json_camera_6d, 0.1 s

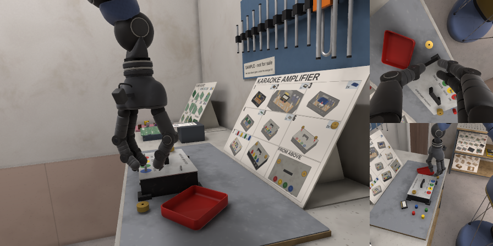R -80 79 494, 8 98 16, -92 1 39, 26, tips 0 -25 176, 15 23 178, -15 24 178. Base. Camera 252, -7 -98 -16
{"arm": {"position": [-0.080, 0.079, 0.494], "rotation": [-0.384, 0.174, -0.907, -0.920, 0.008, 0.391], "gripper": 0.026, "thumb": [0.000, -0.025, 0.176], "index": [0.015, 0.023, 0.178], "middle": [-0.015, 0.024, 0.178]}, "base": [0.000, 0.000, 0.000]}

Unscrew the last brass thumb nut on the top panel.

{"arm": {"position": [-0.074, 0.064, 0.529], "rotation": [-0.701, 0.163, -0.695, -0.710, -0.058, 0.702], "gripper": 0.026, "thumb": [0.000, -0.025, 0.176], "index": [0.015, 0.024, 0.178], "middle": [-0.015, 0.023, 0.178]}, "base": [0.000, 0.000, 0.000]}
